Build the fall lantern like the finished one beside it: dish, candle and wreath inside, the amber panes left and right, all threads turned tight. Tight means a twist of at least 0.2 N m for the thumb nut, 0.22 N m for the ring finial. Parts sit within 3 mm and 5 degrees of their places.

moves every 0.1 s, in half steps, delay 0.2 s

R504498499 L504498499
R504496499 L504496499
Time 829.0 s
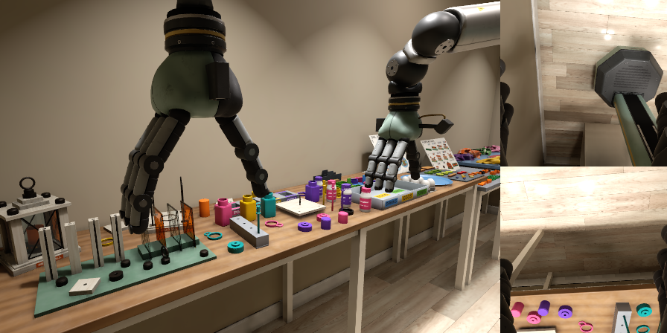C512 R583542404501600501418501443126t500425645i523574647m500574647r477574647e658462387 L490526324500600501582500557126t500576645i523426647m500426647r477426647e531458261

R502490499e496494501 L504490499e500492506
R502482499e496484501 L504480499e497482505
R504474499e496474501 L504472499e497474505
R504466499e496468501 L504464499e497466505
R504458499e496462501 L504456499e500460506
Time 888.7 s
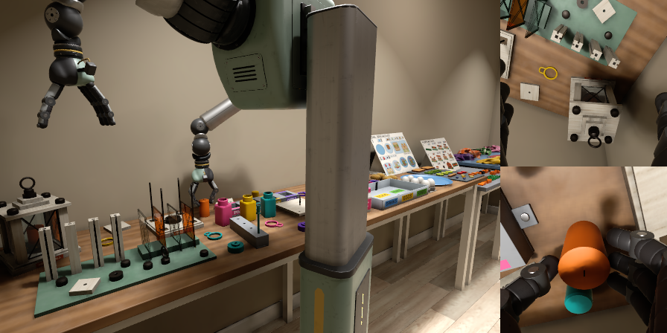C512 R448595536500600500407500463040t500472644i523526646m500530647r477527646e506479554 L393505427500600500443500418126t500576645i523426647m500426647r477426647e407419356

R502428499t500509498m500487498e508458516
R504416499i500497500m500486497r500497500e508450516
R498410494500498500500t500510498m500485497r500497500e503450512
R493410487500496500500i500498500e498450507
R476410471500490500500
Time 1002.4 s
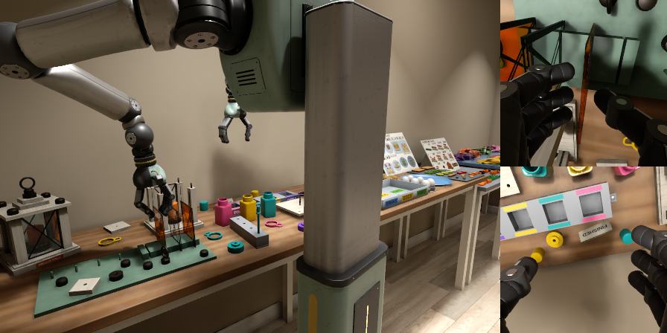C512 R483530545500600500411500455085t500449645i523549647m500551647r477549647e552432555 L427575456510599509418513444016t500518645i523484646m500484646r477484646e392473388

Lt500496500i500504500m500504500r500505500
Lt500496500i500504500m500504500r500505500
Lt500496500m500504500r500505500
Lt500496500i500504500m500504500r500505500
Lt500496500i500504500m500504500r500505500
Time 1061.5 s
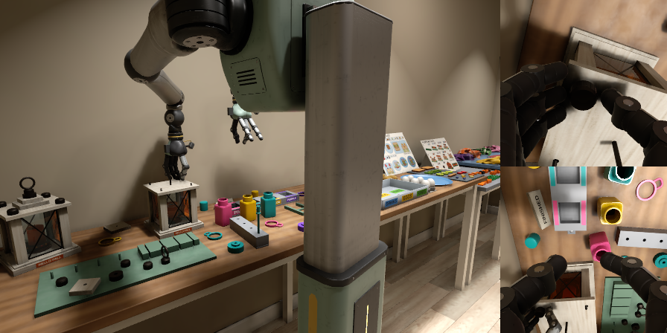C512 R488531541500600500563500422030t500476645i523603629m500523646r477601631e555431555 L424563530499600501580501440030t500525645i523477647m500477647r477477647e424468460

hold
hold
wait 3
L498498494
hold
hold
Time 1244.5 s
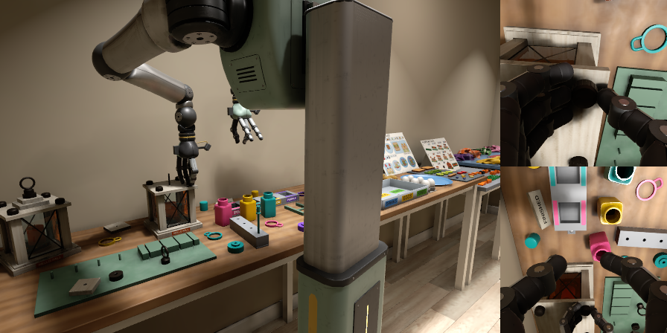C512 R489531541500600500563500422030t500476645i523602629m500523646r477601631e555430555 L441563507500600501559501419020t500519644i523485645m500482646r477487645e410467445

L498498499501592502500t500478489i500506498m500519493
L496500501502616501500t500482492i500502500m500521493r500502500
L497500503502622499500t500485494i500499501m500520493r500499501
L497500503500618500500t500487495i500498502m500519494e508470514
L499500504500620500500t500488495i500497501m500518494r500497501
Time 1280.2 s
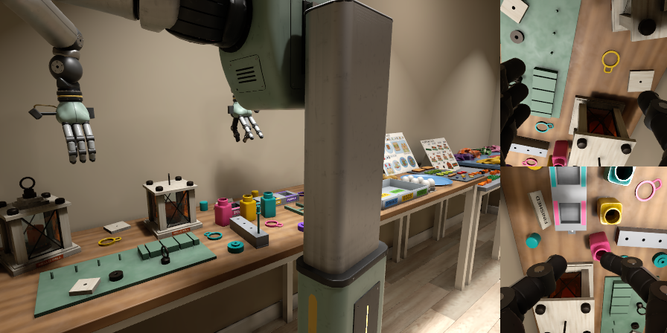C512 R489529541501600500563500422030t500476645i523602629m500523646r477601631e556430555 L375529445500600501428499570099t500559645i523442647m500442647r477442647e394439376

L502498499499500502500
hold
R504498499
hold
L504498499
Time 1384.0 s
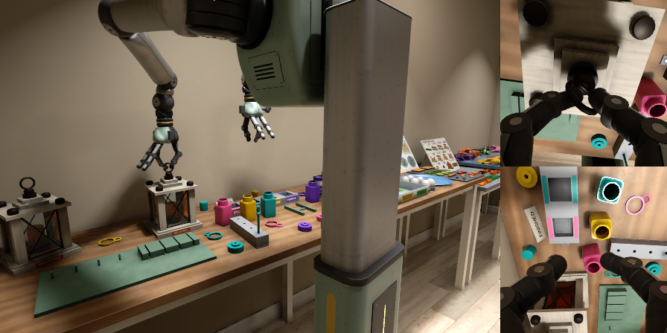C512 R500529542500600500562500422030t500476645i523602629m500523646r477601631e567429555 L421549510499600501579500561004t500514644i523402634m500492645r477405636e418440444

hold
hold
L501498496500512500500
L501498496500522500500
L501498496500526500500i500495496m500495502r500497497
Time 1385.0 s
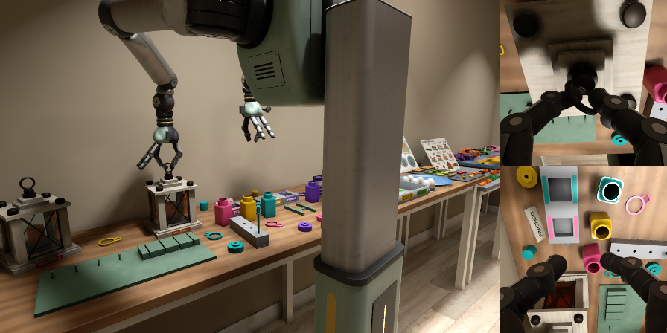C512 R500529542500600500562500422030t500476645i523602629m500523646r477601631e567429555 L421549510499600501589500545004t500513644i523399631m500491645r477403634e418440444

Lt500503500m500494501r500498498
Lt500506501i500499499m500491502r500495496
Lt500510501m500487502r500494495
Lt500511501i500499498m500486502
L501498496t500511501i500498498m500485502
L499498496502502499500t500509500i500497497m500487501
Lt500505500m500494501
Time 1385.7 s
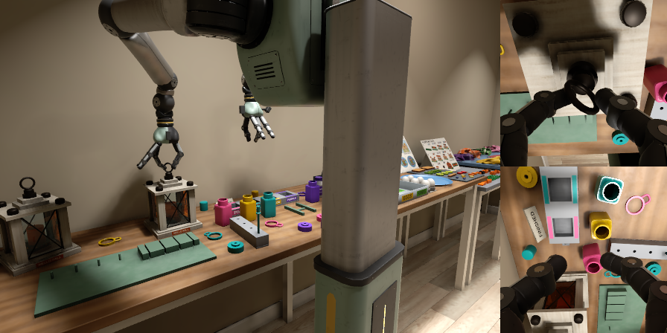C512 R500529542500600500562500422030t500476645i523602629m500523646r477601631e567429555 L421550510499600500589500545025t500523645i523400632m500480646r477398630e418440444

Lt500501500m500499500
Lt500498500m500502500
Lt500498500
Lm500502500
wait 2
L501476498t500504500m500496500
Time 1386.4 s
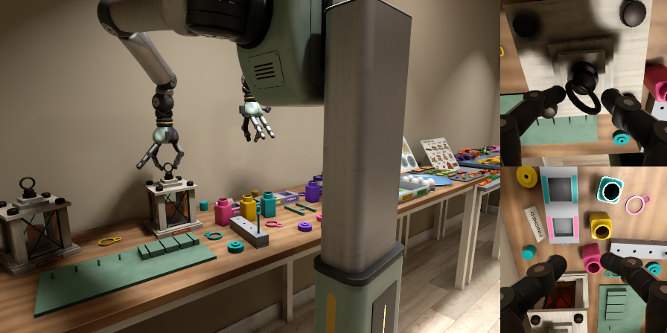C512 R500529542500600500562500422030t500476645i523602629m500523646r477601631e567429555 L421549510500600501590500544031t500525645i523400631m500477647r477398629e418440444

L499452496500498500500t500507500m500493500
L489438490500490500500t500510500m500490500
L477438481500476500500t500512500m500488500
L457452470500446500500t500513500m500488500
L437468458500418500500t500513500m500487500
L425478451500406500500t500513500m500488500
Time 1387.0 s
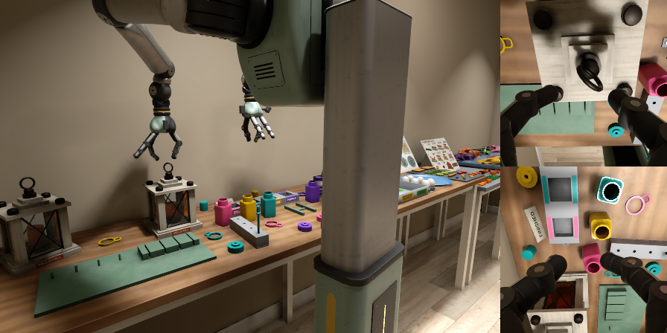C512 R500529542500600500562500422030t500476645i523602629m500523646r477601631e567429555 L417537508499600501583500556051t500535645i523400631m500466647r477398629e415433437

L421482450499404498500t500513500m500488500
L423482452499406498500t500513500m500488500
L425480451498406501500t500513500m500488500
L430478452499410502500
L433480456501414502500
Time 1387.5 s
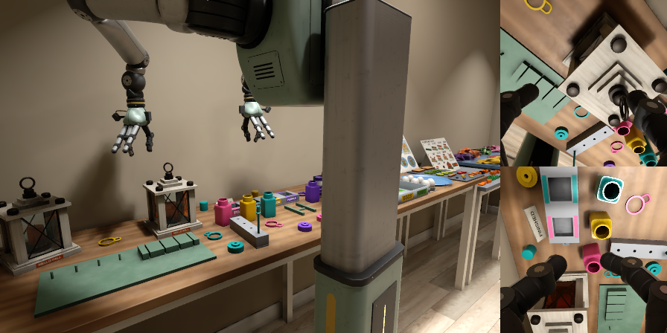C512 R500529542501600500562500422030t500476645i523602629m500523646r477601631e567429555 L397531496500600501511499599086t500552645i523400631m500448647r477398629e408436424

L445484465500430500500e496496486
L462490473500448500500e502488499
L482492486500472500500
hold
hold
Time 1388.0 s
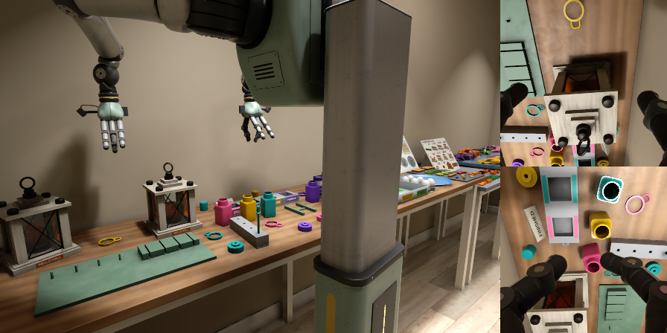C512 R500529542501600500562500422030t500476645i523602629m500523646r477601631e567429555 L382527486500600501449499586100t500559645i523400631m500442647r477398629e406435418

hold
hold
hold
hold
hold
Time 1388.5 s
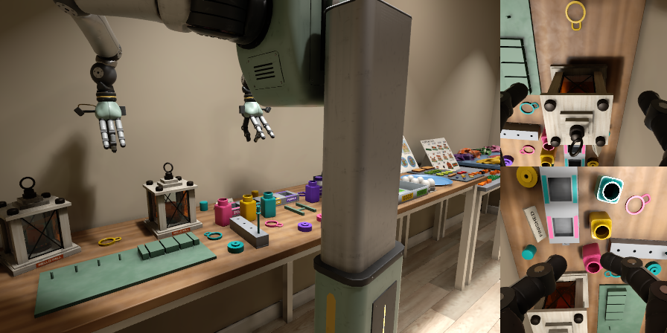C512 R500529542500600500562500422030t500476645i523602629m500523646r477601631e567429555 L382527486500600501448499585100t500560645i523400631m500442647r477398629e406435418

hold
hold
hold
hold
hold
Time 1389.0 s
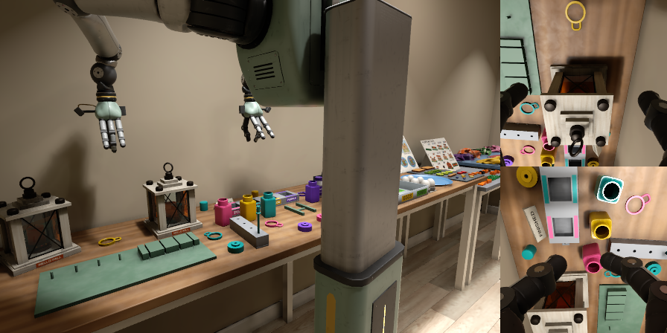C512 R500529542500600500562500422030t500476645i523602629m500523646r477601631e567429555 L382527486500600501448499585100t500560645i523400631m500442647r477398629e406435418

done
